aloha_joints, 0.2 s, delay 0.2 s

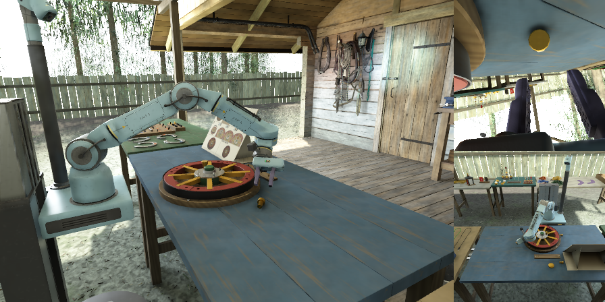R joints 18 58 -9 66 -63 93 -82, 569 -343 72, -50 -50 -70, 70 -71 1, 37. Torso joints 509. Base. Camera 99 -1087 413, 42 87 -25, 90 -44 -3
[0.313, 1.013, -0.149, 1.152, -1.104, 1.630, -1.426, 0.52, 0.509, 0.000, 0.000, 0.000]

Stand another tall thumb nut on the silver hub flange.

[0.345, 1.044, -0.113, 1.173, -1.129, 1.590, -1.374, 0.52, 0.509, 0.000, 0.000, 0.000]
